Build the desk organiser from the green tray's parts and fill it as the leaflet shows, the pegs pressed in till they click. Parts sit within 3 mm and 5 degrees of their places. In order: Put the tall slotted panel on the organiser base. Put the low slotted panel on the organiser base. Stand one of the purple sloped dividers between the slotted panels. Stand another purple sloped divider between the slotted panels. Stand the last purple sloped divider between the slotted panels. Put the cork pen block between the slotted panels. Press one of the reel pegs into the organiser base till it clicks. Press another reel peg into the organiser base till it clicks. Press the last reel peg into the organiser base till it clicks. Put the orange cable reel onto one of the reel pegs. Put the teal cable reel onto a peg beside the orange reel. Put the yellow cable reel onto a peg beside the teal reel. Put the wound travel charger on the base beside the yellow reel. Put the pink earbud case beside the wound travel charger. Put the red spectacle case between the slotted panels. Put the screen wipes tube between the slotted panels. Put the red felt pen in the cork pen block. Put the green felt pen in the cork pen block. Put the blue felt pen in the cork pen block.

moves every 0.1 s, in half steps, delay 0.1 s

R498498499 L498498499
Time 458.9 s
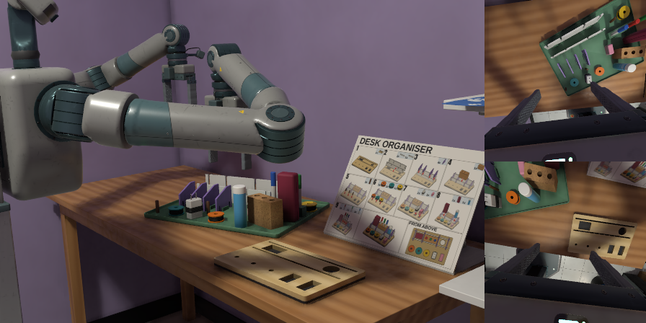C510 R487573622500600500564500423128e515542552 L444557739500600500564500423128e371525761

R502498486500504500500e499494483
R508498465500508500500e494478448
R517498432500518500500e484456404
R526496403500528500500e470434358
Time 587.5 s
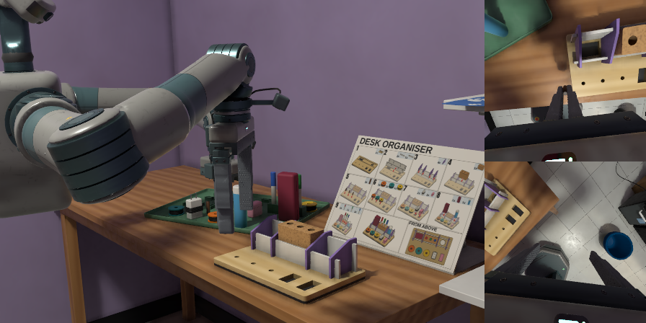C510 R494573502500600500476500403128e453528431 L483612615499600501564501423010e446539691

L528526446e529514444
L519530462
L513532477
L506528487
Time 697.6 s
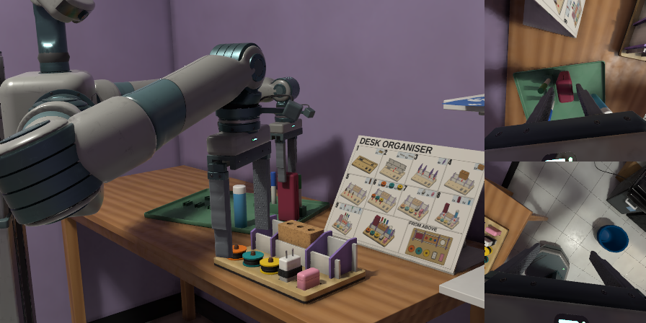C510 R497573473500600500457500410128e443529412 L527601688500600500448500414056e449532721

hold
hold
hold
L498500501
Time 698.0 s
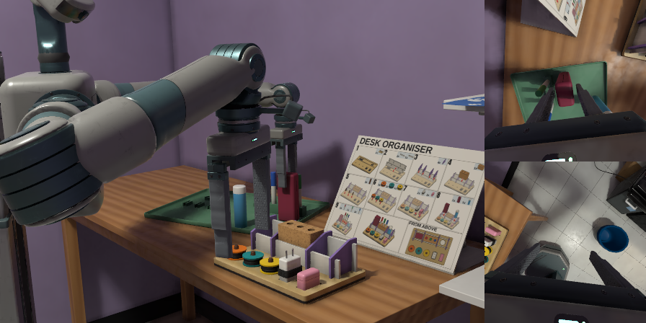C510 R497573473500600500457500410128e443529412 L527604688500600500448500414056e449534721

hold
hold
L498498501500500500470
hold
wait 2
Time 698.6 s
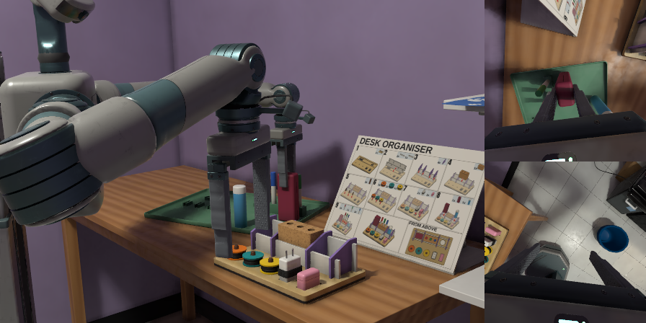C510 R497573473500600500457500410128e443529412 L527604688500600500448500414037e449534721

hold
L499484498
L498466493
L494442477501502498500
L490426455500506500500
L485420429500508500500
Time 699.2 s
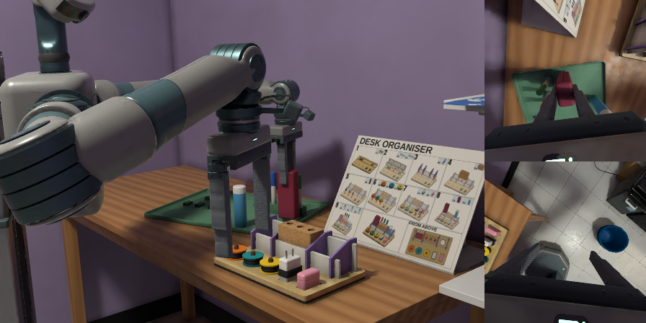C510 R497573473500600500457500410128e443529412 L527600687500600500448500414037e449533721

L481420405500512500500
L478426388500514500500e532462476
L475432376500516500500e540460468
L473438370498518501500
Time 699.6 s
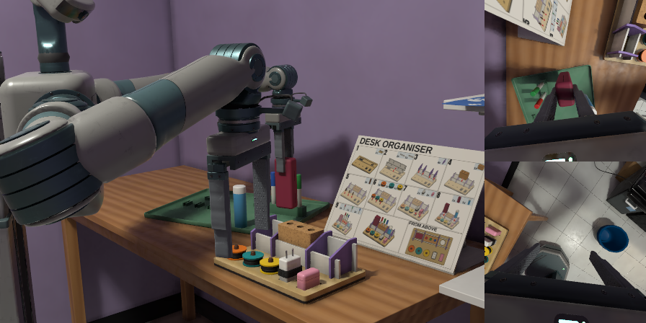C510 R497573473500600500457500410128e443529412 L525589675500600501444501417037e452527718

L471444367498520501500
L472448365498520501500
L474450364500520500500
L472456365500520500500
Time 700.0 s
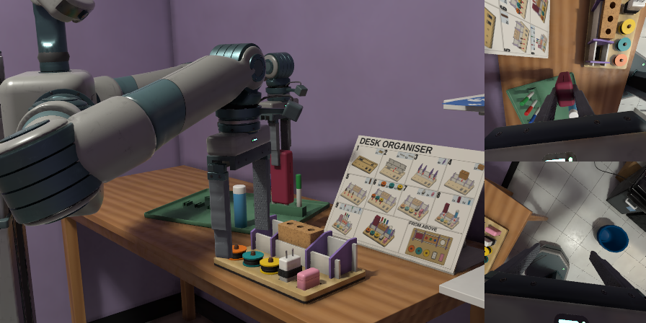C510 R497573473500600500457500410128e443529412 L521580655500600500436500423037e458522712

L474460366500520500500e560470436
L474466374498518499500
L475476383498516501500
L477486400498512501500
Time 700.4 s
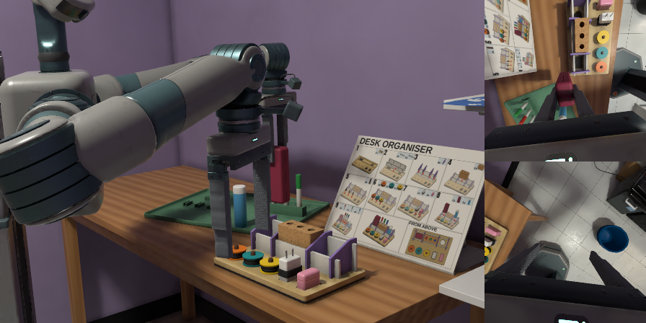C510 R497573473500600500457500410128e443529412 L517574635500600501429501430037e467518703

L480496415499510502500
L485504435500508500500
L489510451
L490518468
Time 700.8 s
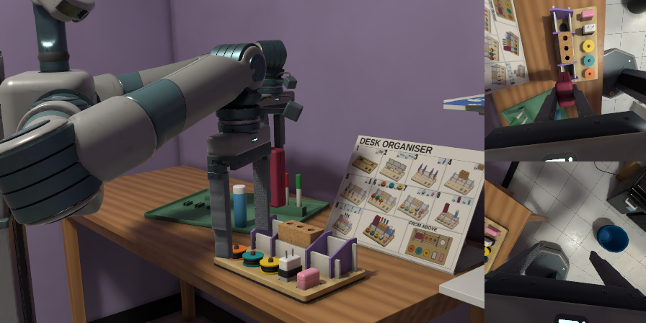C510 R497573473500600500457500410128e443529412 L514573620500600500424500434037e474516694

L493526479498502499500
L495528490
L497526495
L498518499
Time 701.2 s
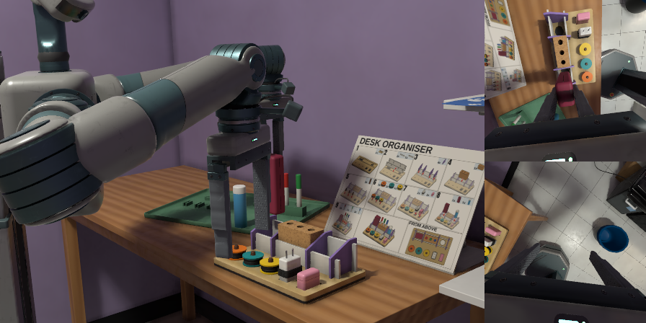C510 R497573473500600500457500410128e443529412 L513576616500600500423500436037e476518692

L498512499
hold
L498504501
hold
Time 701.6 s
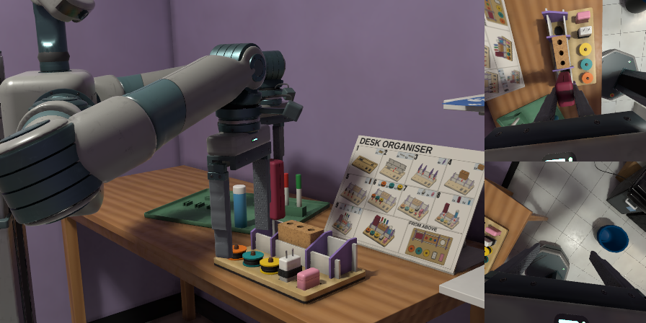C510 R497573473500600500457500410128e443529412 L513579616500600500423500436037e476520692

hold
hold
L498502501501500498500
L498512501
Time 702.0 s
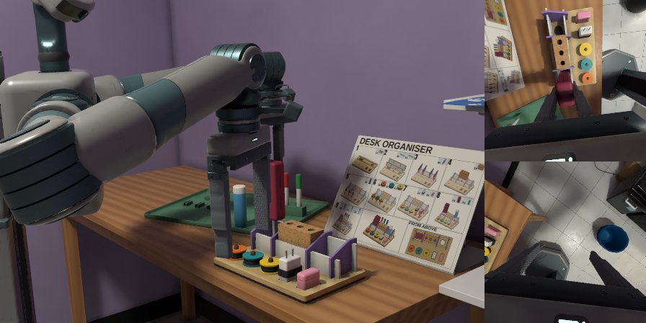C510 R497573473500600500457500410128e443529412 L513579616500600500423500436037e476520692

L494530500502500494500
L490548499503500490500e498524508
L487568501501500488500e495532511
L485578500502500486500
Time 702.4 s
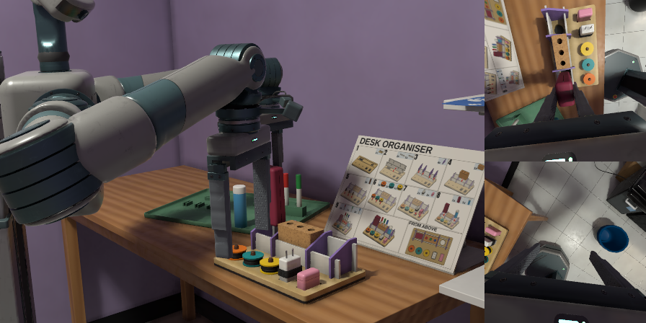C510 R497573473500600500457500410128e443529412 L513584616503600501423503436037e476522692

L485576500501500488500
L488566499
L492548500502500494500
L496532501
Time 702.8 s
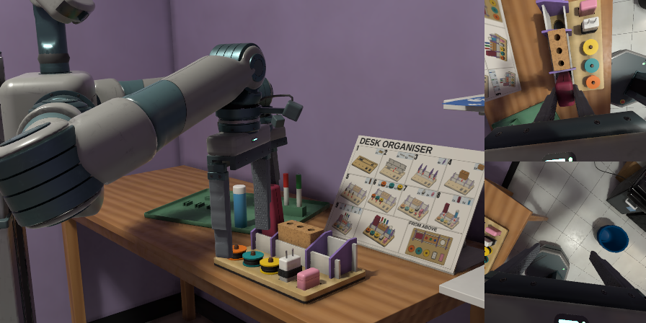C510 R497573473500600500457500410128e443529412 L511596615509600502424508436037e475528694

L496518501501500498500
L496510501
L491504502
L489502501
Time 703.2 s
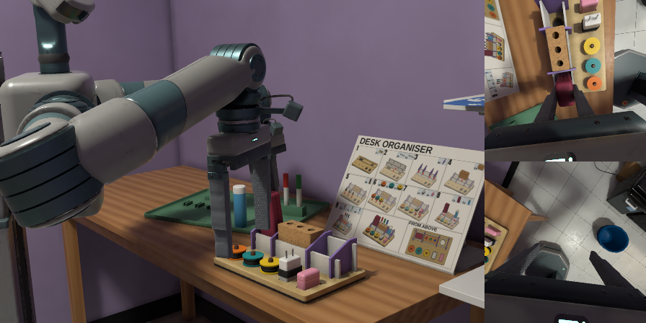C510 R497573473500600500457500410128e443529412 L511599615510599502424509436037e476530694

L491504502499500502500
L498506501498500506500
L505508504497500510500
L512512503496500515500
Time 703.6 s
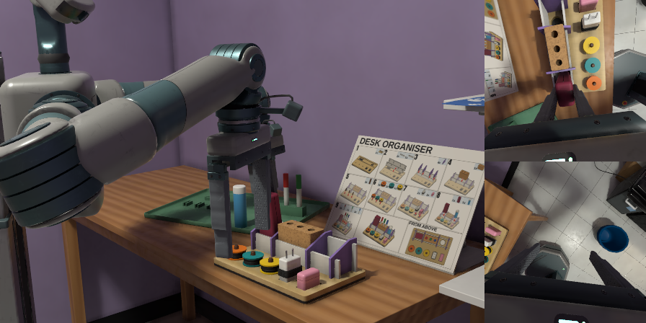C510 R497573473500600500457500410128e443529412 L510600615509600502424508436037e475531694

L513514504498500516500
L512516503498500514500
L508512502499500510500
hold
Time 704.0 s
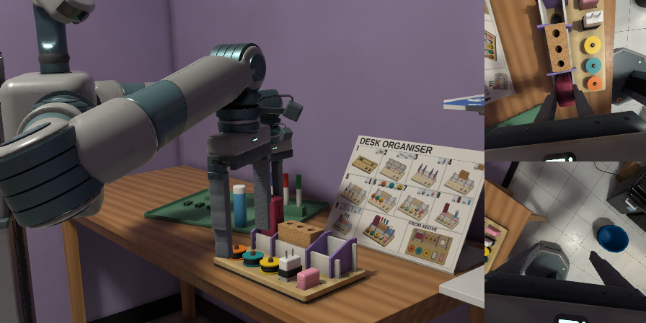C510 R497573473500600500457500410128e443529412 L513602616501600501423501436037e476533693

L499500502499500502500
hold
hold
hold
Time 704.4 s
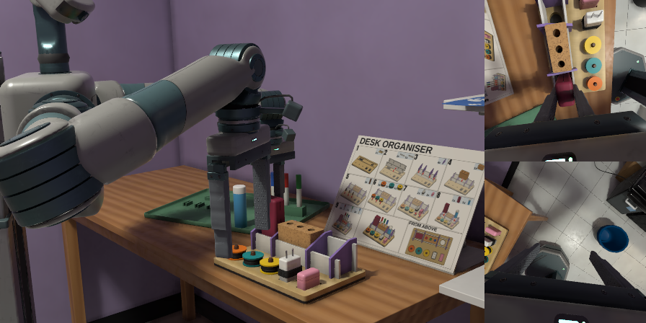C510 R497573473500600500457500410128e443529412 L513603616500600500423500436037e476533693

L499500502500500500519
hold
hold
hold
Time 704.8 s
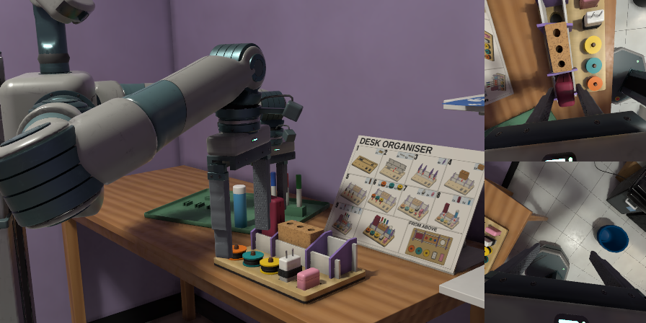C510 R497573473500600500457500410128e443529412 L513603616500600500423500436056e477534693

L498486501
L498462501
L495432509500498500500
L490404520500496500500
L483394537500492500500e478438525
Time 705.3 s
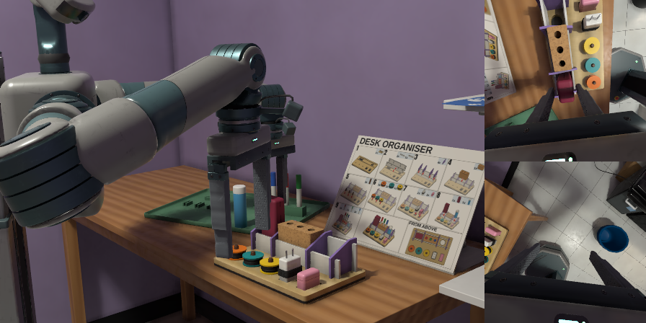C510 R497573473500600500457500410128e443529412 L513597616500600500424500436056e476531693

L478396554500490500500e463434541
L469416579500484500500e448450558
L461440601500478500500e431468574
L453466622500470500500e415490588
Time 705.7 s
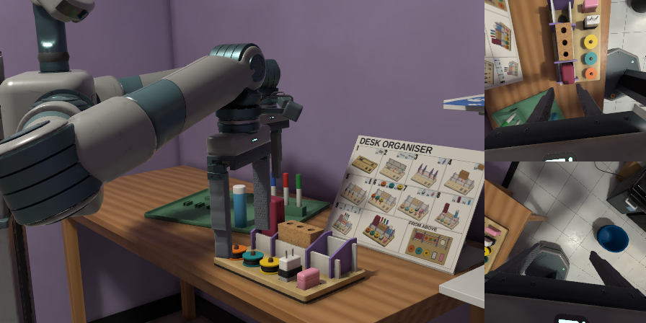C510 R497573473500600500457500410128e443529412 L510583625500600500427500431056e472522698

L448488633500466500500e400500596
L445502640500462500500
L445512642499462502500
L445518640499462502500
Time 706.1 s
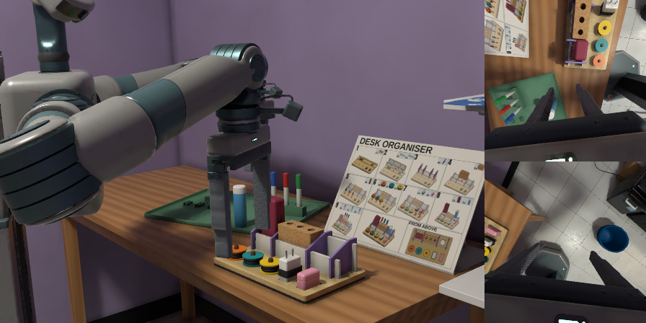C510 R497573473500600500457500410128e443529412 L503580645501600500441500419056e458521713

L447522635499464502500
L452526624502468501500
L456532610502474501500
L463536593502480501500e421518538
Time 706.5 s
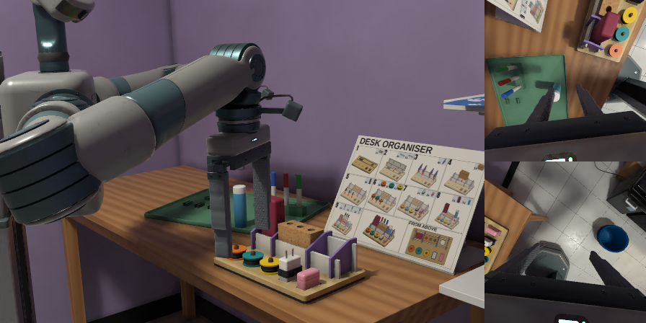C510 R497573473500600500457500410128e443529412 L496584665500600499457500410056e440524726

L470540575500484500500
L478542556500488500500
L485544537
L489544524
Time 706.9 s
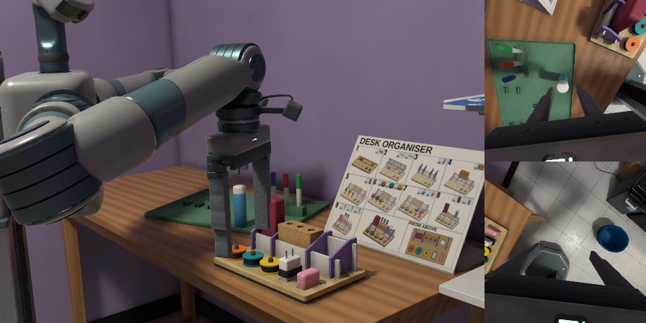C510 R497573473500600500457500410128e443529412 L492590676500600499465499406056e428527731

L492536512
L496526505
hold
L498508499
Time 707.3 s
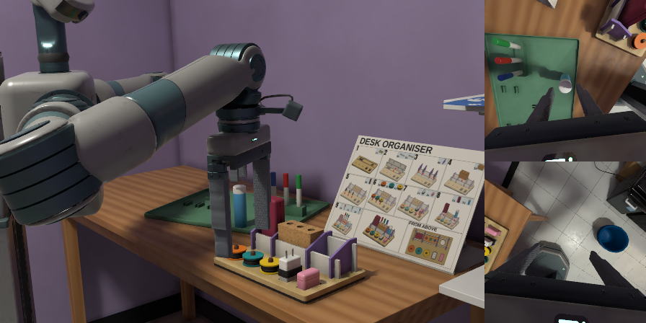C510 R497573473500600500457500410128e443529412 L491596678500600500465500406056e426530733

hold
hold
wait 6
L498512501
L498526501
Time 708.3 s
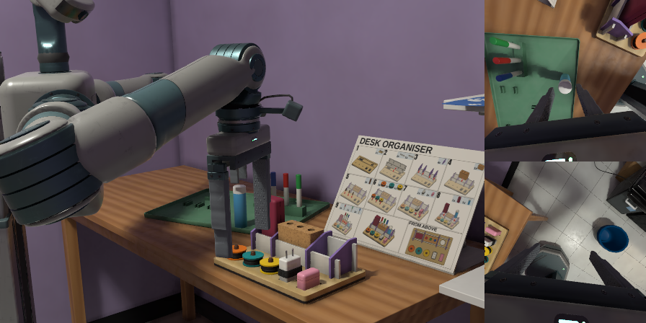C510 R497573473500600500457500410128e443529412 L491597678500600500465500406056e426531733

L496546501
L498560501
L496560501
L498550501
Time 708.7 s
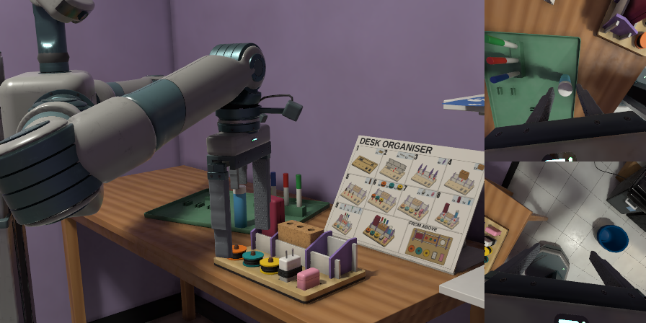C510 R497573473500600500457500410128e443529412 L491602678500600500465500406056e426533733

L498532499
hold
L498506499
hold
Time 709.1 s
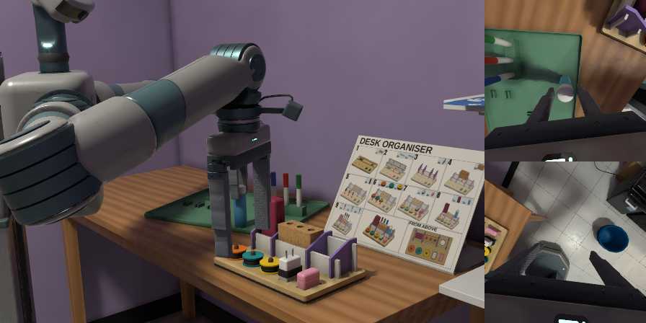C510 R497573473500600500457500410128e443529412 L491609678500600500465500406056e426536732

hold
hold
L498498499500500500470
hold
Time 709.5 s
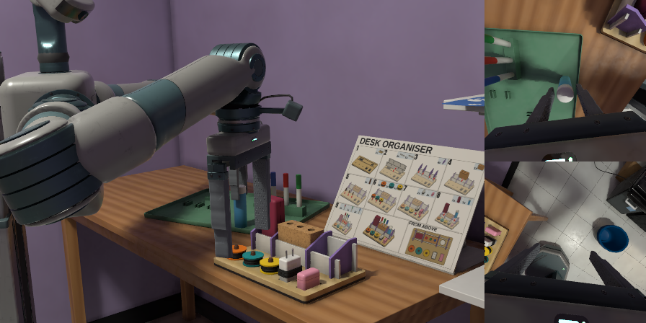C510 R497573473500600500457500410128e443529412 L491609678500600500465500406053e425536733

hold
hold
L498486499
L500464500e502478501
L502436494500498500500
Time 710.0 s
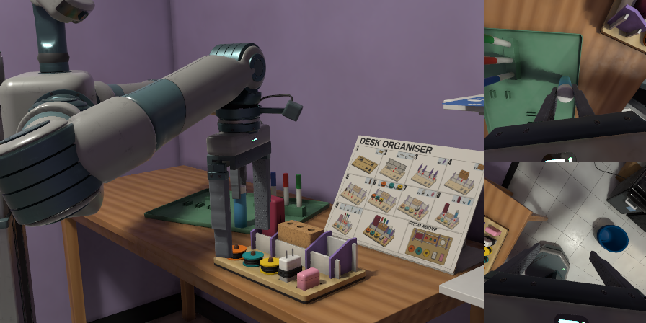C510 R497573473500600500457500410128e443529412 L491608678500600500465500406037e426536732

L506408485500496500500
L516392467500492500500
L527384449500488500500
L537388429500482500500
